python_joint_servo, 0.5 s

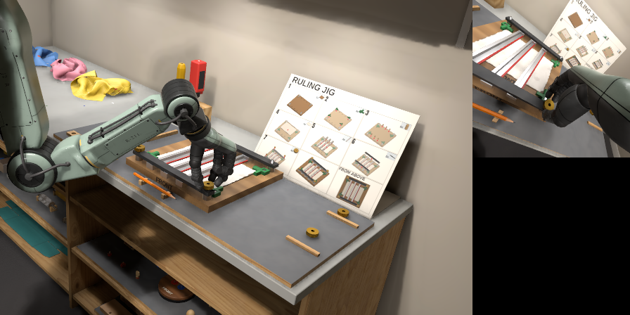R joints 45 3 124 22 -96 -31, 454 -245 844, -2 -1 -100, 99 -10 -1, 29, tips 19 32 148, 31 80 150, 8 81 150, -13 50 75. Torso joints 591. Base. Camera -349 -937 1406, 72 55 -42, 64 -76 12
arm.servo_j([0.780, 0.056, 2.157, 0.377, -1.684, -0.536])
arm.gripper.move(0.029)
arm.move_thumb(0.019, 0.032, 0.148)
arm.move_index(0.031, 0.080, 0.150)
arm.move_middle(0.008, 0.081, 0.150)
arm.move_ring(-0.013, 0.050, 0.075)
torso.move(0.591)
base.move(0.000, 0.000, 0.000)

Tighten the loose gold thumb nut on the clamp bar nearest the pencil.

arm.servo_j([0.856, 0.201, 1.960, 0.657, -1.919, -1.037])
arm.gripper.move(0.030)
arm.move_thumb(0.020, 0.032, 0.148)
arm.move_ring(-0.013, 0.048, 0.080)
